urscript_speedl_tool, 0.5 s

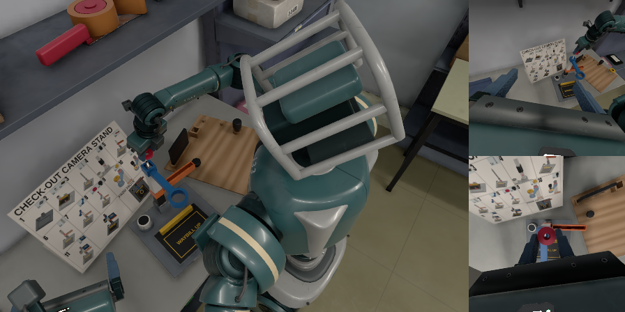R -263 716 590, -25 96 15, 52 0 86, 34. L -261 501 164, -42 50 76, 90 14 41, 110. Base. Camera 1039, -1 78 62, 100 1 0

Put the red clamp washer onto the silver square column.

speedl(in_tool([0.001, -0.019, -0.001, 0.02, 0.01, -0.05]), a=5) # right
rq_move(188) # right
speedl(in_tool([0.000, 0.000, 0.000, 0.00, 0.00, 0.00]), a=5) # left
rq_move(0) # left
set_base([0.000, 0.000, 0.000])
